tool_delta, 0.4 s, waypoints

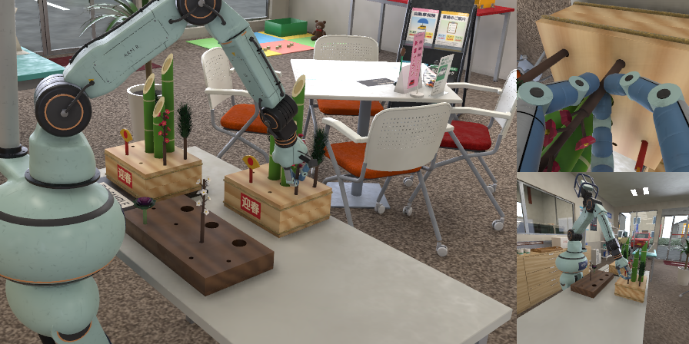R 131 712 1635, 25 88 40, -94 32 -12, 7, tips 0 -12 146, 9 5 146, -11 5 146. Base. Camera 862, 1 39 92, 100 -4 0

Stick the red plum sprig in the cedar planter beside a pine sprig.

R501500501500500500505t500496500i503502500m497502500 B499500500
